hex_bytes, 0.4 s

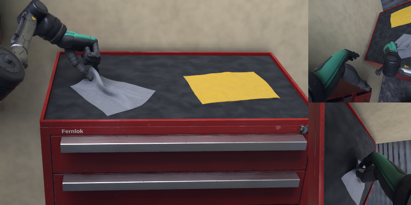R -149 551 1267, 44 82 -36, 65 -1 76, 0, tips 15 41 122, 16 58 123, 6 44 63, -10 43 56, -22 42 51. L -343 317 1324, 0 100 0, -65 0 -76, 96, tips 15 12 123, 21 -106 124, 4 -106 125, -13 -107 122, -28 -104 102. Camera 1541, 2 44 90, 100 -3 0

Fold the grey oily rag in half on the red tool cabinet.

6887FC77C7FEBAA7FBFFF7FF7F081080280280F800800800800800800800800800801800800800800800000800800800800800800800800800800800800800800800
